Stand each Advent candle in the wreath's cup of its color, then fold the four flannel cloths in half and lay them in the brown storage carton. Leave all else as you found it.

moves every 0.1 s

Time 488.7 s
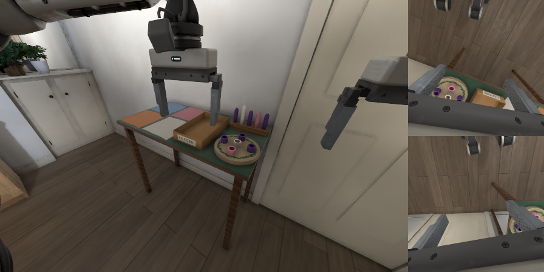C532 R564535291500600500407500537110e606493234 L489533319500600500407500537110e420491302 E522532

hold
E504510
E513535
E525568
E535596
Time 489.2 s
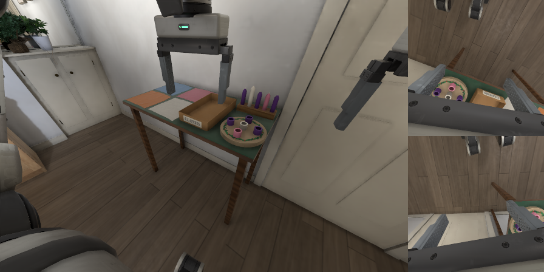C541 R568532288500600500410500543110e606490229 L495529320500600500410500543110e425487308 E526542

E539607
E536598
E526570
hold
hold
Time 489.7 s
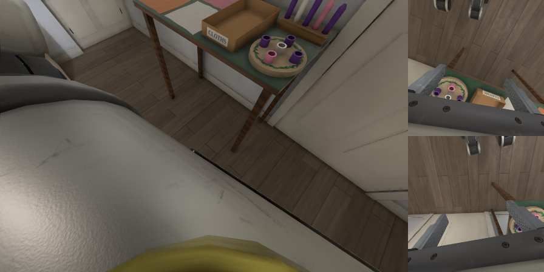C565 R576524282500600500418500557110e605482218 L509521325500600500417500556110e438479324 E534565

hold
hold
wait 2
R500500500500502500492
R500500500500513500500
R500500500500526500481
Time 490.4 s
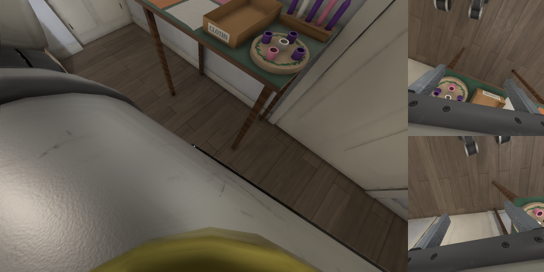C566 R576524282500600500426500567090e605481217 L509521326500600500418500557110e438479325 E534566

R500500500500537500500e494491496
R500500500500545500487
R500500500500549500500
R500500500500550500487e491488495
R500500500500550500500
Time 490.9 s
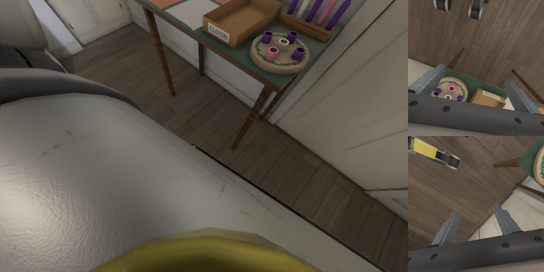C566 R576524282500600500502500600063e601476215 L509521326500600500418500557110e438479325 E534566

R499499500500548500492
R500500500500541500500e491490496
R500500500500533500500
R500500500500519500500
hold
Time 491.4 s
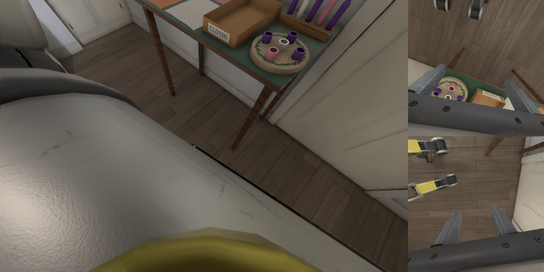C566 R576524282500600500557500582055e597472213 L509521326500600500418500557110e438479325 E534566

hold
hold
B500500502
B501500509
B501500518
B502500528
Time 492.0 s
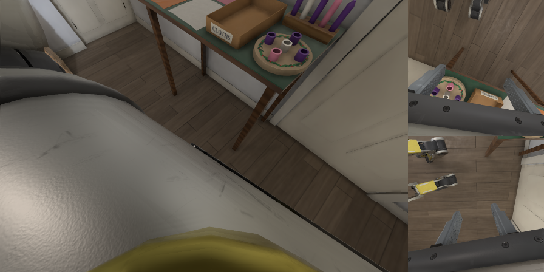C566 R576524282500600500557500582055e597472213 L509521326500600500418500557110e438479325 E534566

L499500500 B502500537
B503500546
B504500553
R499500501 B504500560
B505500566
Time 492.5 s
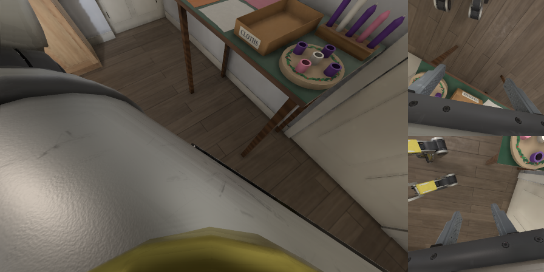C566 R576524282500600500557500582055e597472214 L509521326500600500418500557110e438479325 E534566

L499500500 B505501572
B505501576
B505501579
B505500581
L500500500 B506500582
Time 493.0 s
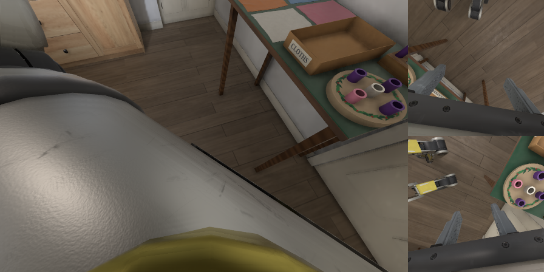C566 R576524283500600500557500582055e597472214 L509521326500600500418500557110e438479325 E534566

B506500581
B506500579
B505500576
B505501573
B504501568
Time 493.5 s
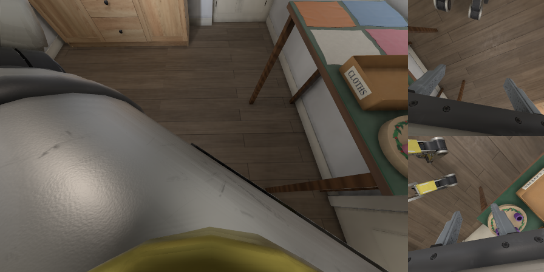C566 R576524283500600500557500582055e597472214 L509521326500600500418500557110e438479325 E534566

B504500562
B504500555
B503500547
L501500500 B502500539
B502500530
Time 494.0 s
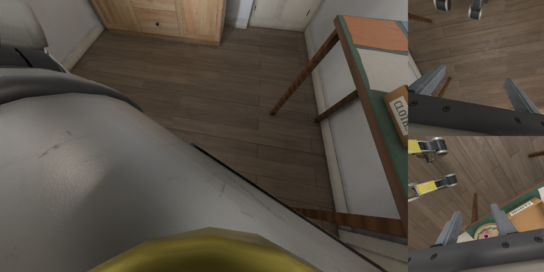C566 R576524282500600500557500582055e597472214 L509521326500600500418500557110e438479325 E534566

R501500499 B502500520
B501500511
L501500500 B503500503
B511500500
B523500500
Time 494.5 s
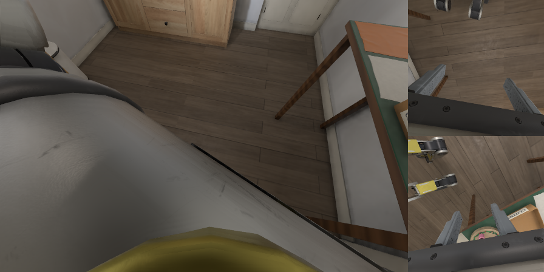C566 R576523282500600500557500582055e597472214 L509521326500600500418500557110e439479325 E534566

R501501501 B536500500
B547500500
B555500500
B561500501
B564500500
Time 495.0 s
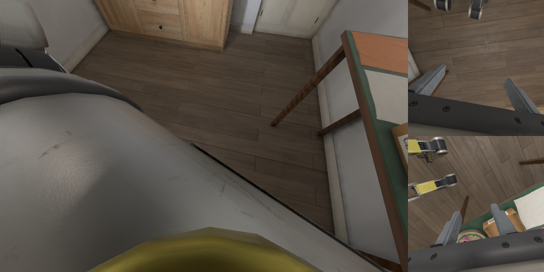C566 R576524282500600500557500582055e597472213 L509521326500600500418500557110e438479325 E534566

B565500500
B563500500
B558500500
B552500500
B543500500
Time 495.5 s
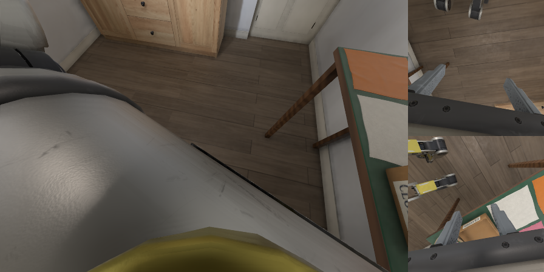C566 R576524282500600500557500582055e597472213 L509521326500600500418500557110e438479325 E534566

B533500500
B521500500
B510500500
B503500495
B501500484
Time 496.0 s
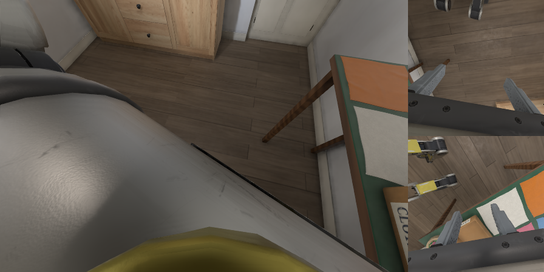C566 R576524282500600500557500582055e597472213 L509521326500600500418500557110e438479325 E534566

B504500471
R501500500 B507500459
R501500500 L501500500 B509500448
R501500499500501500500 B510500439
B511499432
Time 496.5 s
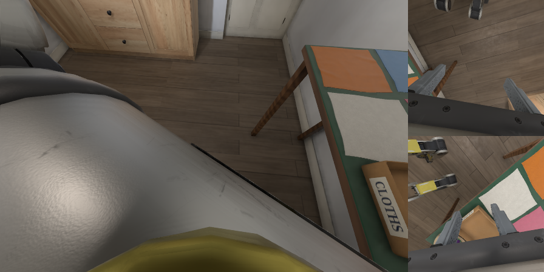C566 R576523282500600500557500582055e597472213 L510521325500600500418500557110e438479325 E534566

B512499427
L501500500 B512499424
B512499424
B512499425
B511499428
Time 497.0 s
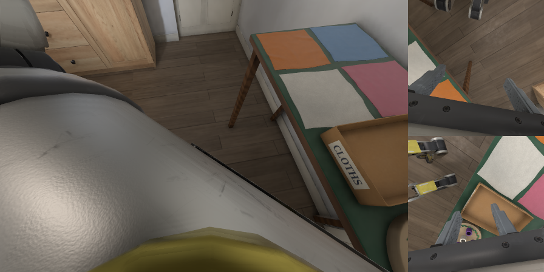C566 R576524282500600500557500582055e597472213 L510521325500600500418500557110e439479325 E534566

B510500433
B509500441
B508500450
B506499461
L499500500 B504500473
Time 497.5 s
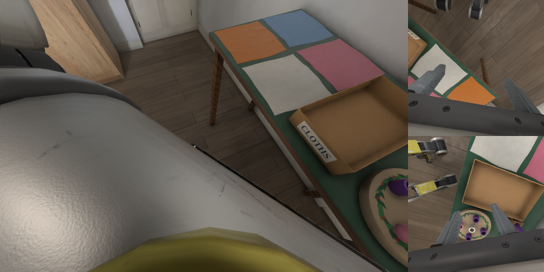C566 R576524282500600500557500582055e597472213 L510521325500600500418500557110e439479325 E534566

B502500486
R499500501 L498500500
R499500501 L499500500
hold
hold
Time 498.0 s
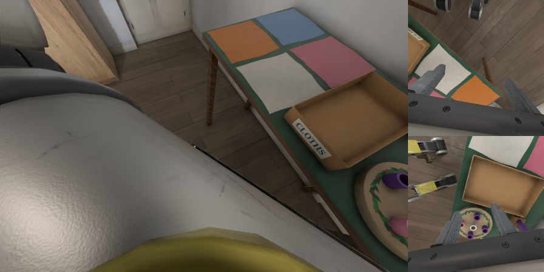C566 R576524282500600500557500582055e597472213 L509521326500600500418500557110e438479325 E534566

hold
E498500
E485494
E460485
E428472
E396459
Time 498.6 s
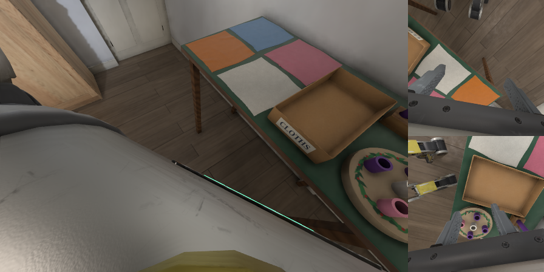C562 R566525295500600500541500591055e599473231 L492522325500600500408500540110e422480311 E524562

E371449
E353442
E345439
E348440
E361446
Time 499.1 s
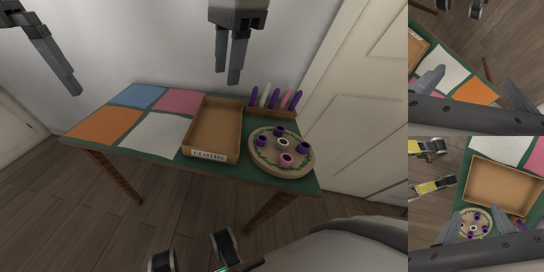C544 R502531321500600500464500593055e571479299 L429528289500600500407500463110e390486230 E479544

E384455
E415467
E450480
hold
hold
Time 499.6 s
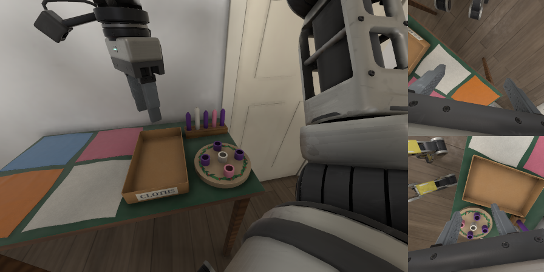C536 R469534315500600500433500574055e540482320 L412531259500600500426500432110e397489189 E457536

hold
hold
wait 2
R504500506500501500500
R508501514500503500500
R512502523500504500500
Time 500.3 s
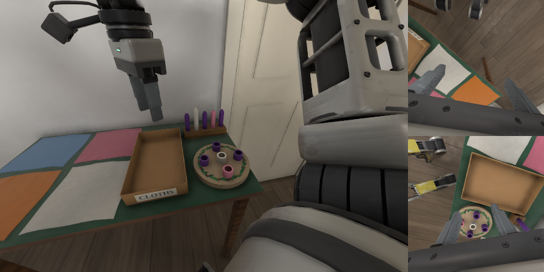C535 R470534317500600500434500575055e542483321 L412531258500600500427500432110e397489189 E457536

R515503529500505500500
R518503534500506500500
R520503538500507500497e517518512
R521503539500508500500
R521503539500508500500
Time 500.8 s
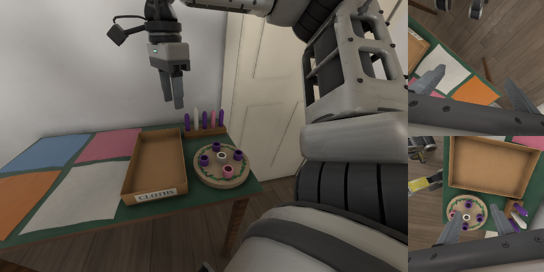C535 R480536336500600499443500582052e550491326 L412531258500600500427500432110e397489189 E457536

R521503539501507500500
R522503539501507500500
R522503539500507499500
R521503538500507499500e506506502
R520503538501507500500e504505502
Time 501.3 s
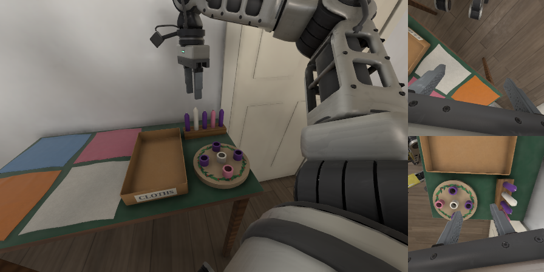C535 R491537357500600499455501589052e556497329 L412531258500600500427500432110e397489189 E457536

R521502539501508500500e503506503
R521503539500508500500e499506504
R521504539500507500497e496505504
R520508538501507500497e495507505
R519513536501507500500e495513508
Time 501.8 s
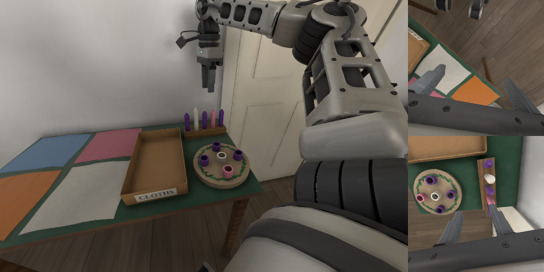C535 R503539377500600499468501595049e555500331 L411531258500600500427500432110e397489189 E457536

R517522531501506500500e498517510
R514530525500504500500e500516508
R509533516500503500500e502514506
R504531508e505517505
R501523503e506515504
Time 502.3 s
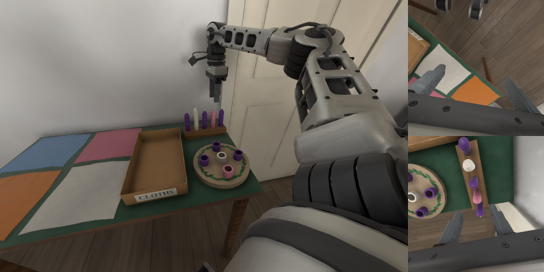C535 R509554389500600499475501597049e555509335 L412531258500600500427500432110e397489189 E457536

R500515501
R500507500
hold
hold
hold
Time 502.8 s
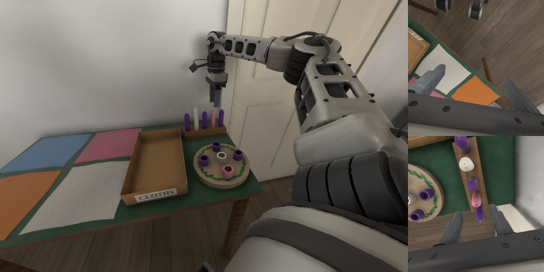C535 R509558389500600500475500597049e556511335 L412532258500600500427500432110e397489189 E457536

R499507500
R499515500500500500496
R500523500
R500528500501500500500e505514503
R500530500e504516504
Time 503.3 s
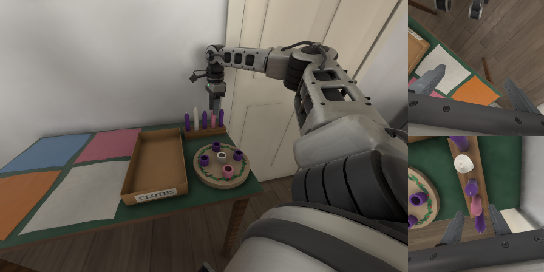C535 R509569389500600500475500597045e558515336 L411531258500600500427500432110e397489189 E457536

R500527500500500500497e502512503
R500520500500500500500
R500514500
R500507500
hold
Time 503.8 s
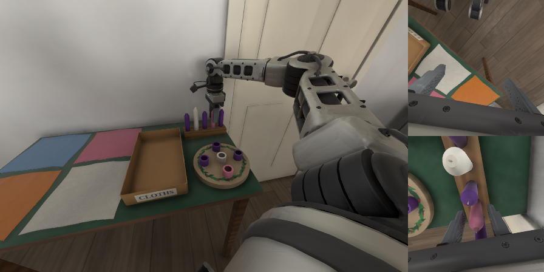C535 R509577389500600500475500597042e559519337 L412531258500600500427500432110e397489189 E457536

hold
R500500500500500500494
hold
hold
R500500500500500500494
hold
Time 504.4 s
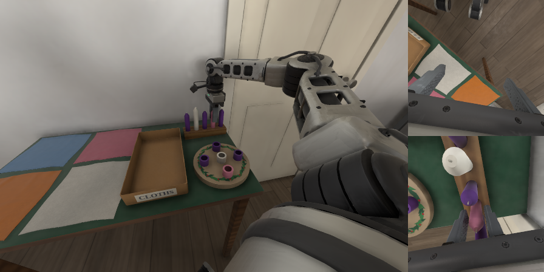C535 R509577389500600500475500597030e559519337 L412532258500600500427500432110e397489189 E457536

R500500500500500500494
hold
R500500500500500500494
hold
R500500500500500500494
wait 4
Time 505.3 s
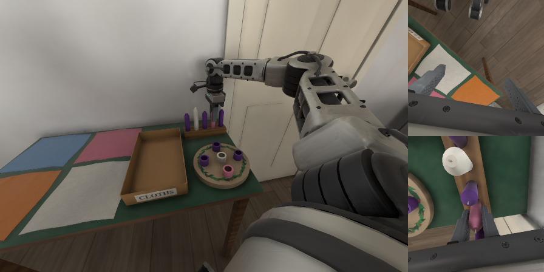C535 R509577389500600500475500597021e559519337 L412532258500600500427500432110e397489189 E457536

R500492500
R500483500
R499473500
R499467499
R501462493
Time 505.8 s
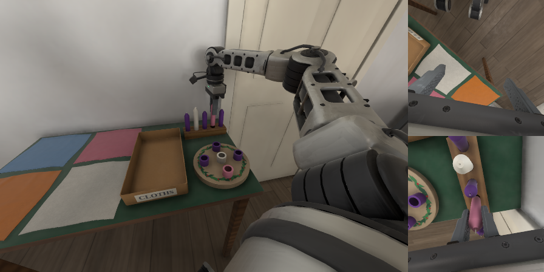C535 R509567389500600500475500597021e558516336 L412532258500600500427500432110e397489189 E457536

R502463485
R504475473
R505490461e526500490
R506498455
R506500454
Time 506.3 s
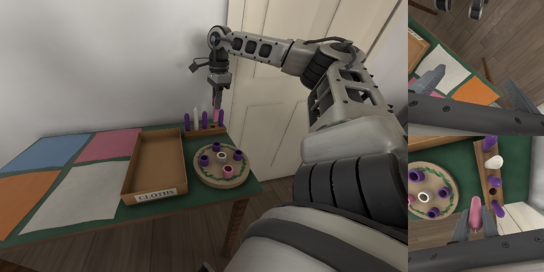C535 R511556373500600501475499597021e569515332 L412531258500600500427500432110e397489189 E457536

R505500454
R505500454
R506500454
R506501454
R505501454
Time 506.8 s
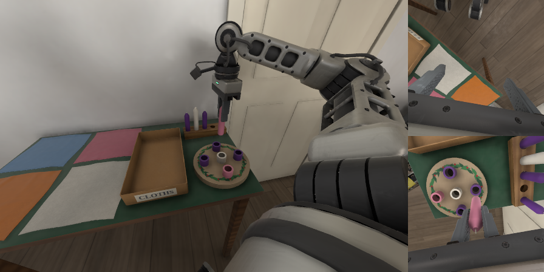C535 R514556349500600501475499597021e580522327 L412531258500600500427500432110e397489189 E457536

R505500454
R505500454
R505502455
R505507462
R504513471
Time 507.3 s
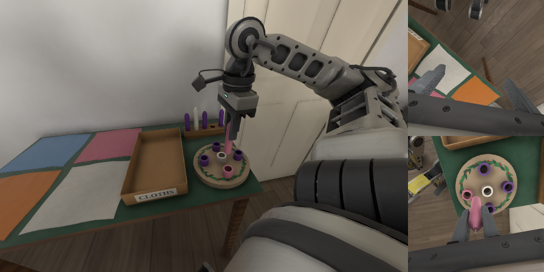C535 R516557326500600501475499597021e584526324 L412531258500600500427500432110e397489189 E457536

R502515483
R500513492
R499508497
hold
hold
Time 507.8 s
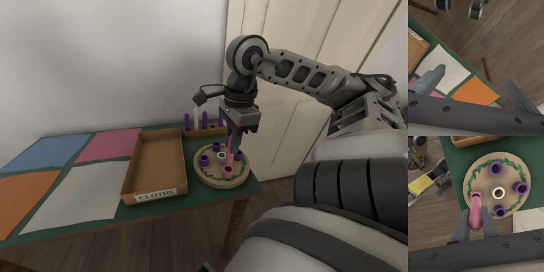C535 R517562321500600500475500597021e586528324 L412531258500600500427500432110e397489189 E457536

hold
R500502501
R501505501
R501509500
R500510499
R500508500
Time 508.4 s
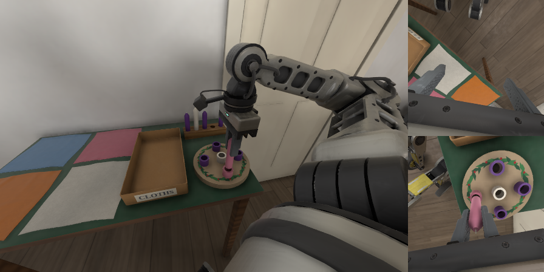C535 R517565321500600500475500597021e586530323 L412531258500600500427500432110e397489189 E457536

R500505500
hold
hold
hold
R500502500
R500503500
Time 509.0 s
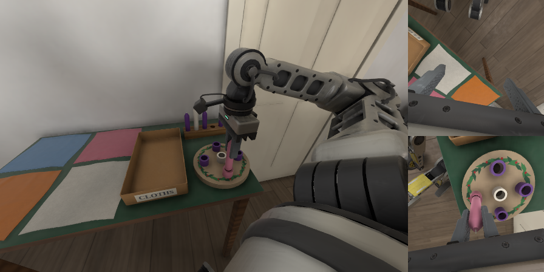C535 R517567321500600500475500597021e587531323 L412531258500600500427500432110e397489189 E457536

R500505500
R500506500
R500508500
R500509500
R500509500
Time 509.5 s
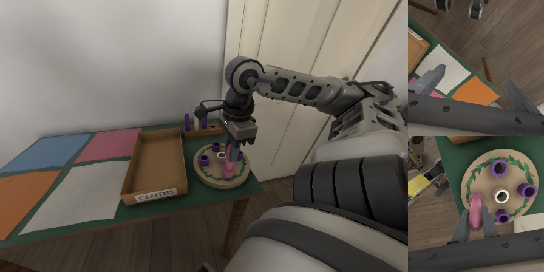C535 R517571321500600500475500597021e587532322 L412531258500600500427500432110e397489189 E457536

R500508500
R500507500
R500506500
R500505500
R500504500
